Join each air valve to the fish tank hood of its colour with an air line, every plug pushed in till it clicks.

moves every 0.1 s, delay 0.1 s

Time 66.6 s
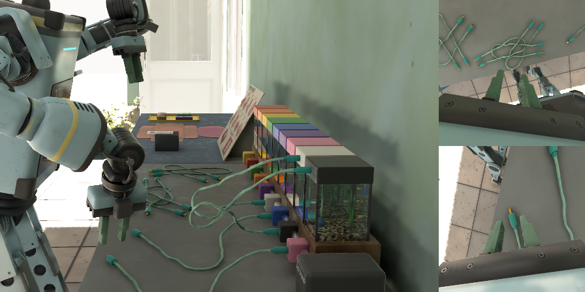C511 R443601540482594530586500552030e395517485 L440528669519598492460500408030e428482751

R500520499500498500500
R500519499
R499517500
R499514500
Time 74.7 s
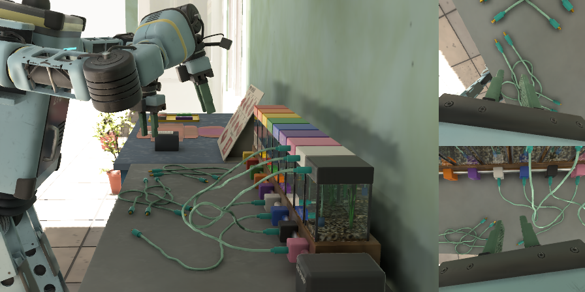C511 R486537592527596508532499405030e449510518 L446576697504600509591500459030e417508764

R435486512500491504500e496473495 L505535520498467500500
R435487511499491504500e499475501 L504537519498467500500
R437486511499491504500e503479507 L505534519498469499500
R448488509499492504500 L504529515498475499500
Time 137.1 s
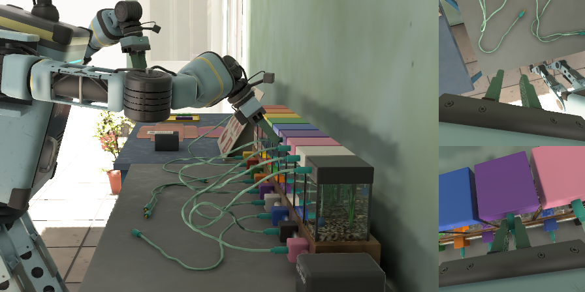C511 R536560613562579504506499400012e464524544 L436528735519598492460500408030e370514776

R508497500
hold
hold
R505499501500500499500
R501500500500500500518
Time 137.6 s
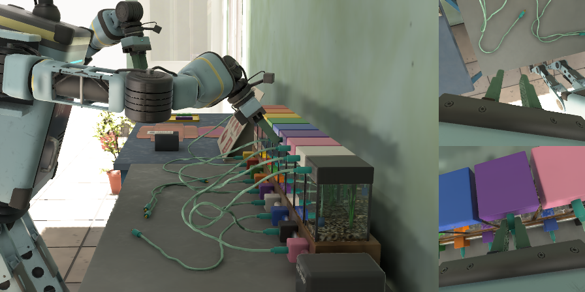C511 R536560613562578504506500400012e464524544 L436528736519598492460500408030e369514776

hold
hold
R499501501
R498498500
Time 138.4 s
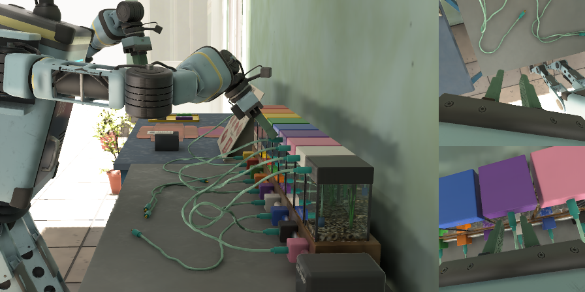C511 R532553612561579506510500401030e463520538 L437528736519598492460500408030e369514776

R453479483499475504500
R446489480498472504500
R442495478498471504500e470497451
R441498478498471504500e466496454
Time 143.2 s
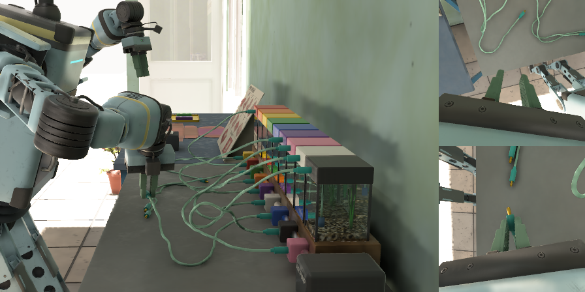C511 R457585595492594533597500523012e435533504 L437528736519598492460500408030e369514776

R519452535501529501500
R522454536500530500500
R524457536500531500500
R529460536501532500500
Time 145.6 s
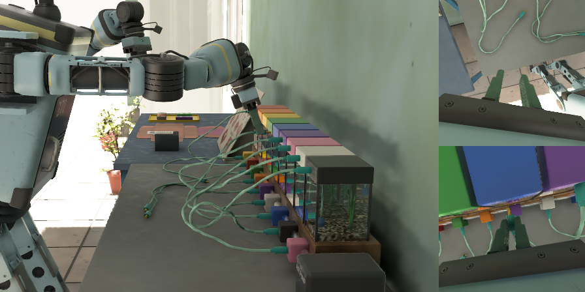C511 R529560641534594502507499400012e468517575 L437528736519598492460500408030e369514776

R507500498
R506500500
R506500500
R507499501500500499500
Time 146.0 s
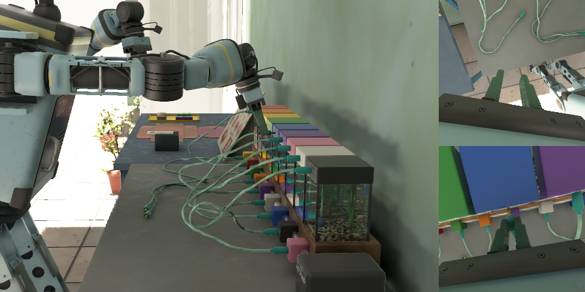C511 R531560640534594502507500400012e468517577 L437528736519598492460500408030e369514776

R508500500
R506500500500500499500
hold
hold
R510500501
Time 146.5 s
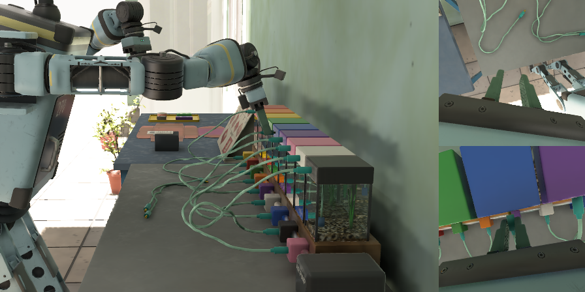C511 R533560640534594502507499400012e468517578 L436528736519598492460500408030e369514776

R515499501500500498500
R516500501501500494500
R517500501501500491500
R518499501501500493500
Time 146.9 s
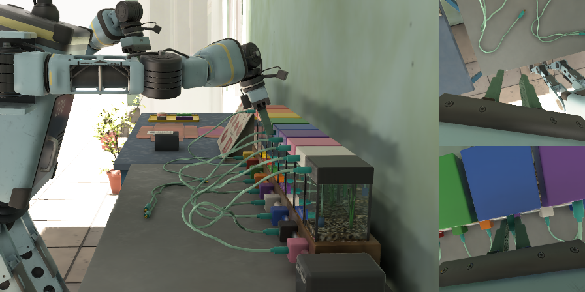C511 R534560640535594502507499400012e467517580 L435528735519598492460500408030e369514776

R517499501501500496500
R513499501501500497500
R509499500501500497500
hold
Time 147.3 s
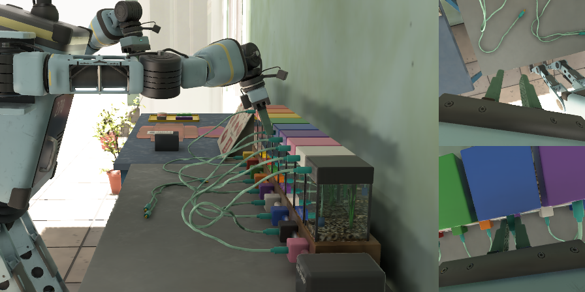C511 R534560640534594501507499400012e467516581 L436528735519598492460500408030e369514776

R509499501
hold
hold
R505500501501500498500 L510511497499502500500
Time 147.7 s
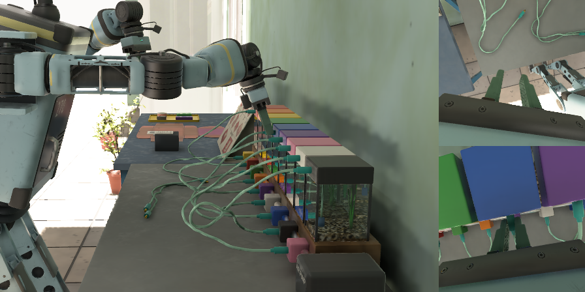C511 R534560640534594501507499400012e467517581 L436528735519598492460500408030e369514776

R502500500501500499518 L518522493499505499500
R501500500501500500500 L526533489499508499500
R499499501 L530541485499510498500
R493489500 L532545483499511497500
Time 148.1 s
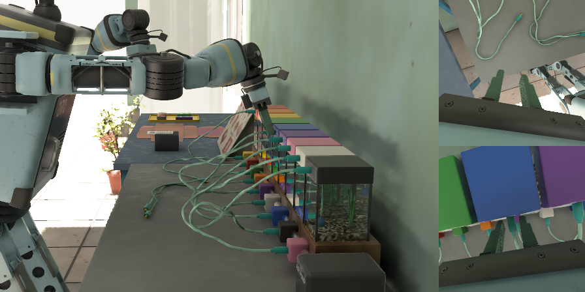C511 R535560640533594502507500400030e467517580 L445539732519597488452499412030e373513777

R486477498500499500500e502488486 L534546483499511497500
R473471492500496501500e503486473 L535546483498511497500
R462471485500494502500 L534546483498511497500
R454475479500493502500 L534546483498511497500
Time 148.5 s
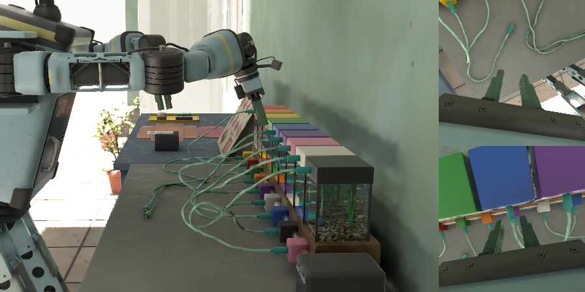C511 R525550638533594503511500401030e468512569 L459560724520596483438499422030e385513776

R449482476500492503500 L534547483498511498500
R446485475500492503500e496498458 L534547483498511498500e540505492
R446486474499492503500e494496462 L534546483498511497500e541506490
R446487474499492503500e491487462 L534545484498510497500
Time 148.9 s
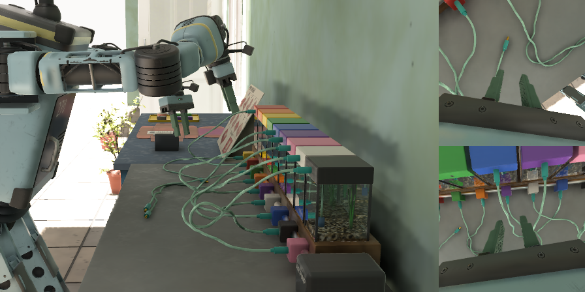C511 R503541628530595507522500403030e467511550 L474581716519595476425498434030e403515773

R445488474499492504500e490485465 L530544486498510498500
R445487474499492504500e488484467 L523536489499508498500
R445489474499492504500e486481468 L515528493499505499500
R445486474499492503500e485482470 L509514497
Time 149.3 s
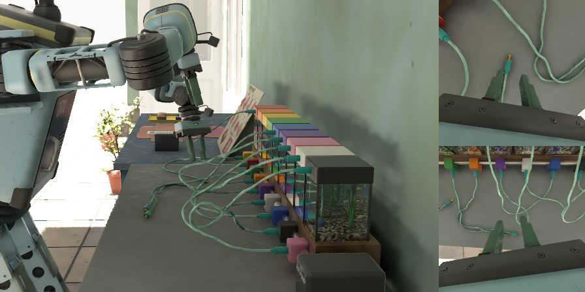C511 R479536616525596509534500406030e461503535 L485598710518594471417499444030e415520767

R445488474499492503500e486488474 L502506499
R446487475499492503500
R449488476499492504500
R459490480499493503500
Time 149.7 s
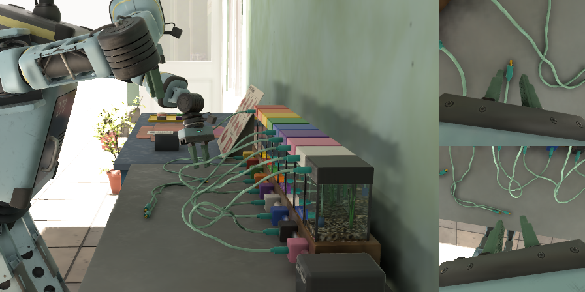C511 R455531605521597510545500411030e455498525 L486601710518594471417499445030e416521767

R470493486499495502500
R484496493
R495498498
hold
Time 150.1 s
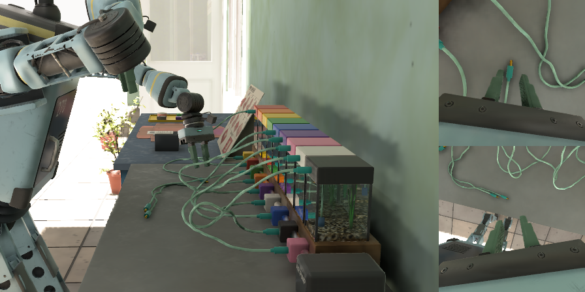C511 R445528599519598510550500414030e453497522 L486601710518594471417499445030e416521767

hold
L501508499501498500500
L502517499501495500500
L502520499500496500500
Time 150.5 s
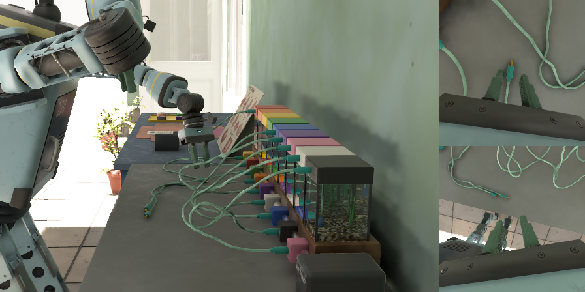C511 R445528599518598510550500414030e453497522 L487603709519594472418499443030e417523766

L501519500500498500500
L500517500
L499515500
L499508500
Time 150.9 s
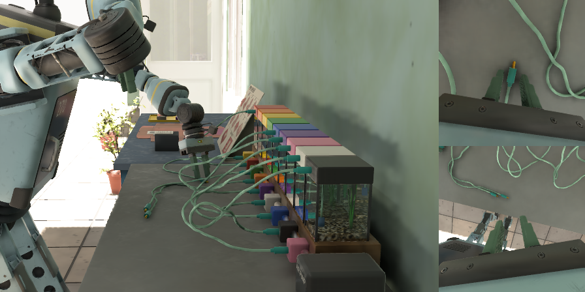C511 R445528599518598510550500414030e453497522 L487611709520594472420499440030e419526765

hold
hold
L501500500500500500470
hold
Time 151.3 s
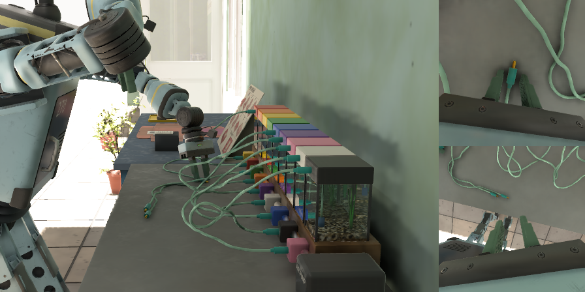C511 R445528599518598510550500414030e453497522 L487612709520594472420499441026e419526765

L500500500
hold
hold
hold
L502486499500498500500
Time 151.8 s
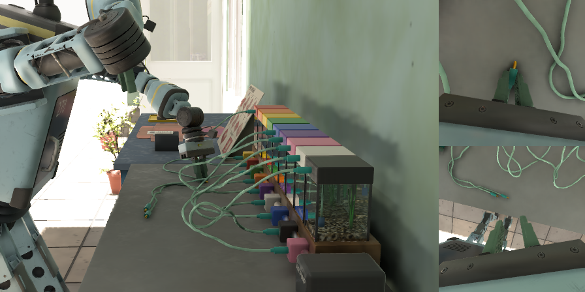C511 R445528599518598510550500414030e453497522 L487613709520594472420499441012e419526764

L506471497500494500500
L515459492500487500500
L524452486500480500500e514482494
L530449482500475500500e522480488
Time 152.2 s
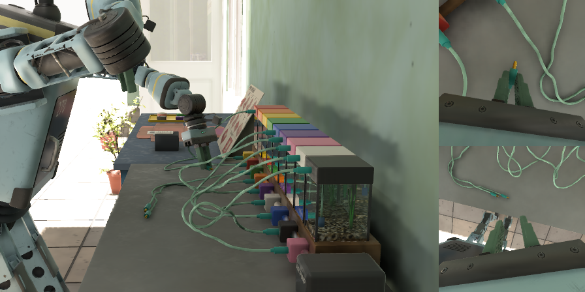C511 R445528599518598510550500414030e453497522 L493596706525594477433499426012e421520764

L533449481500472501500e527481483
L535450481500470501500e530480478
L536453481500469500500e532480473
L538454482500470500500e532479469
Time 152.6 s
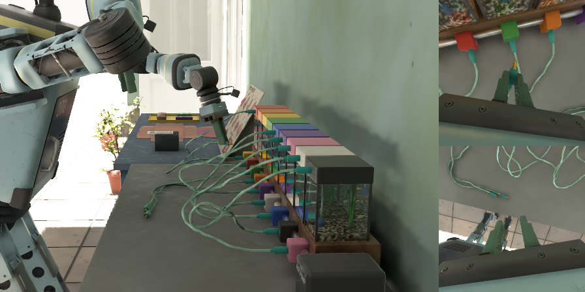C511 R445528599518598510550500414030e453496522 L509573697532594490471499404012e434511755

L538459483500472500500e533482465
L534471488500479500500e527486468
L528484494500486500500
L517493499500493499500
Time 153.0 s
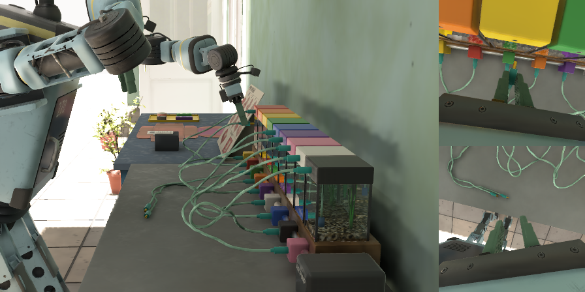C511 R445528599518598510550500414030e453497522 L523560692533595501504500400012e445505741

L505499500
hold
L500500500500500500500
L500500500
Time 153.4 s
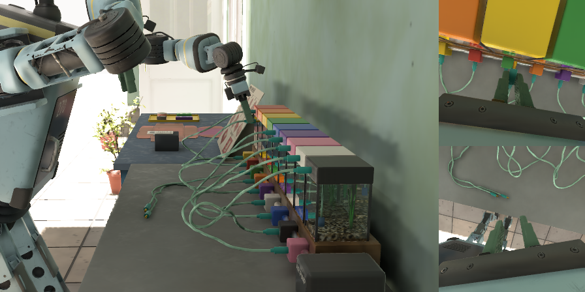C511 R445528599518598510550500414030e453497522 L525560692533594501506500400012e446505740

hold
L502500502
L505500506
L507500506500500499500
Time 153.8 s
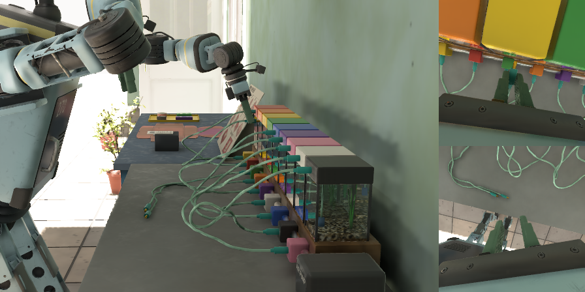C511 R445528599518598510550500414030e453497522 L526560693533594501506500400012e446505740

L507500504
L506500501
L506500500
L507500501
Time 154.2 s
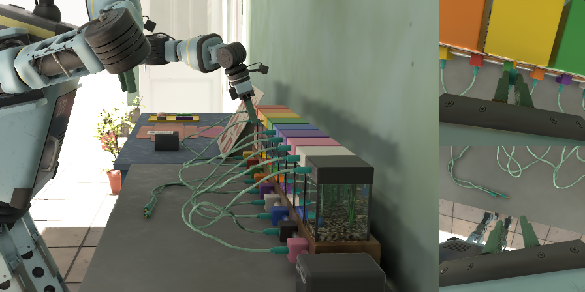C511 R445528599518598510550500414030e453497522 L529560694534594501506500400012e447506739

L508500501500500499500
L507500500
L504500500
hold
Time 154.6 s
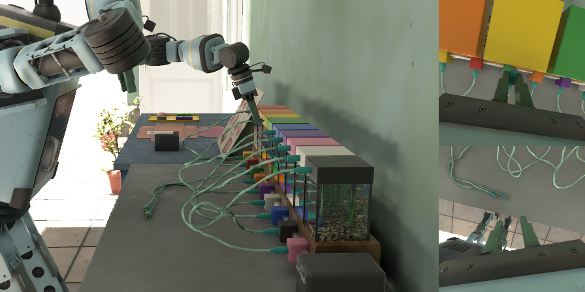C511 R444528599518598510550500414030e453497522 L531560694534594502506500400012e448506737

hold
L509499501
L515499501500500498500
L515500501501500495500
L517500501501500491500
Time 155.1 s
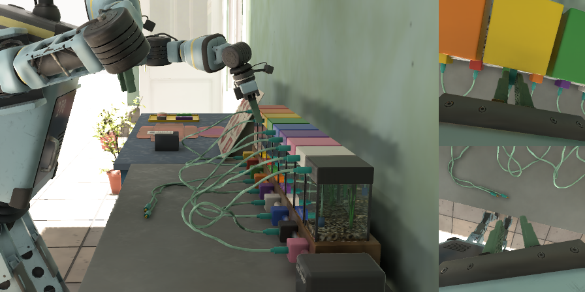C511 R444528599519598510550500414030e453497522 L532560694534594502506500400012e449507736

L518499501500500493500
L517499501500500496500
L513499501500500497500
L509499501
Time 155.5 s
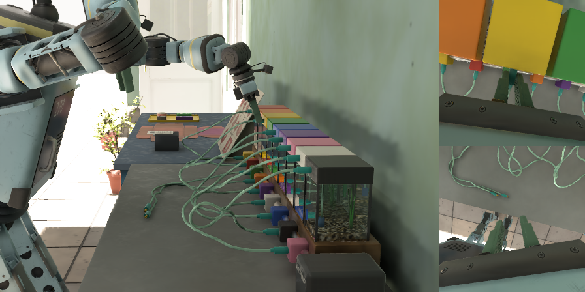C511 R443528599519598510550500414030e453497522 L532560694534594503506501400012e449507735

L508499501499500496500
hold
hold
L505500500500500498500
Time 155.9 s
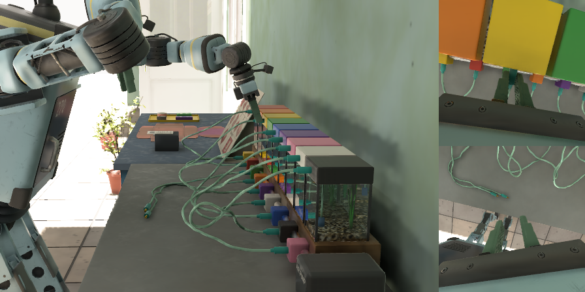C511 R444528599518598510550500414030e453497522 L532560694534594502506500400012e449507736

L501500500500500500518e500496500
hold
hold
hold
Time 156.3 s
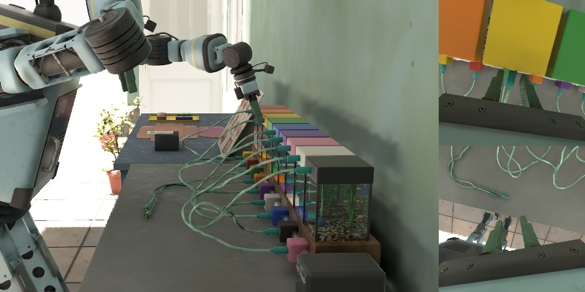C511 R445528599518598510550500414030e453497522 L532560694534594502506500400030e449506736

L498498500
L493489499500501500500
L486480496500503500500
L473478486500511500500
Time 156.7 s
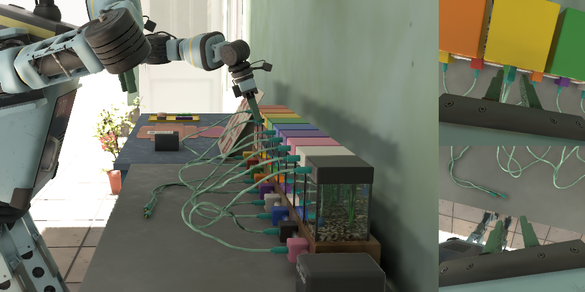C511 R445528599518598510550500414030e453497522 L529555693534594501504500400030e447504738

L461484475500520501500
L456494467500526501500e487496516
L454507462500530501500e490501513
L454518461500531501500e494507509
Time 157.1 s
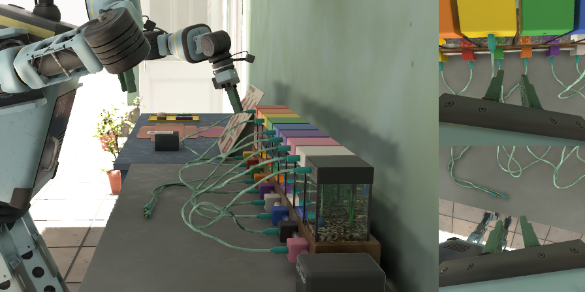C511 R445528599518598510550500414030e453497522 L510553680532594489467500406030e442502745

L455525463500531501500e498510504
L457528464500530501500
L458531465500529501500
L459533465500529501500
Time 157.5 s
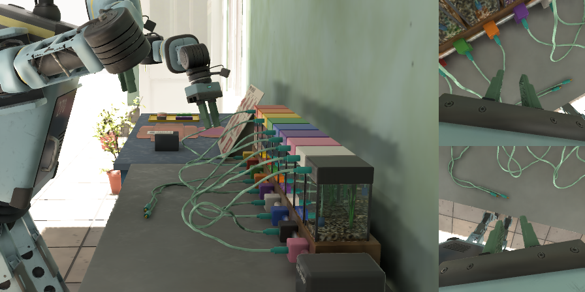C511 R445528599518598510550500414030e453497522 L491565664523595477429500430030e442508746

L460533466500528500500
L460533466500528500500
L460533466501528501500e513515483
L460534467501528501500e514515479
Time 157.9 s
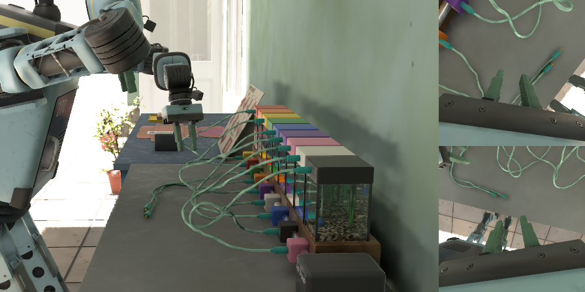C511 R445528599518598510550500414030e453497522 L473579650511595470406500467030e446515740

L461534467500528500500e514518477
L462534468500527500500
L464533471500525501500
L473528478500520500500
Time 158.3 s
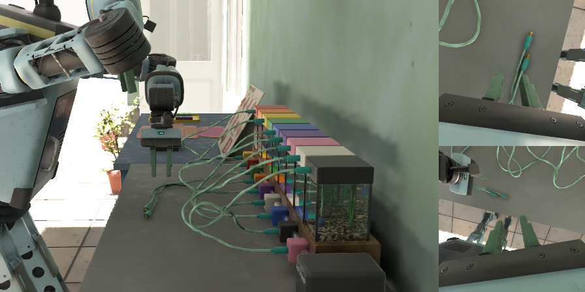C511 R445528599518598510550500414030e453497522 L455594636497595469400500508030e452524729

L482522486500514500500
L491512493500507500500
hold
hold
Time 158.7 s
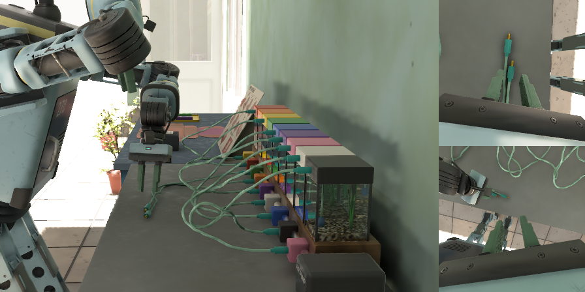C511 R445528599518598510550500414030e453497522 L450600632493595469402500521030e453528724

hold
L500504500506497499490
L499509500512495498500
L499516499510496498500
L499521499506498499500e504506485
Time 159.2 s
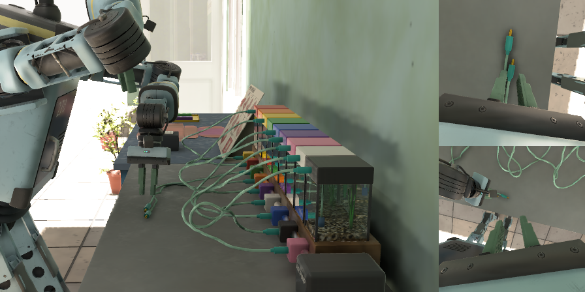C511 R445528599518598510550500414030e453497522 L450604632497598480401500516020e456529717

L500521501
L499516501
L495509501
L492503500
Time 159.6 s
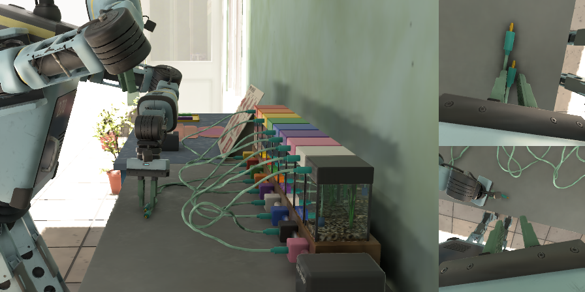C511 R445528599518598510550500414030e453497522 L449611632497598483401500515020e456532715

L495503500
L499505501
hold
hold
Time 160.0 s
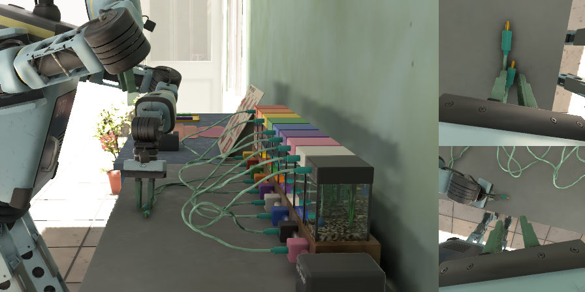C511 R445528599518598510550500414030e453497522 L448612632498598482401500515020e456532715

L500504500501499501512
L502503500
L505502499500500500500
L508502499
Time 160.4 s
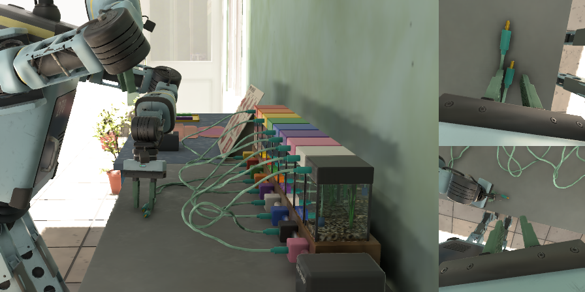C511 R444528599518598510550500414030e453497522 L448612632497598483401500515032e456532715

L508501499
L505498500
L501495500
L494496500
